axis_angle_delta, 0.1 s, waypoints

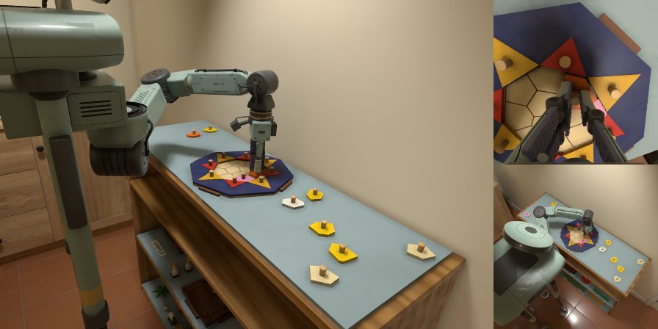R 609 -19 52, 0 0 -100, -47 -88 0, 11. Base. Camera 71 -745 457, 52 75 -41, 84 -55 5

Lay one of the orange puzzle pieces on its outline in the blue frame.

position: -0.1 -0.1 -0.5; rotation: -0.04 0.00 -1.00 0.5; gripper: 0.0
base: 0.0 0.0 0.0
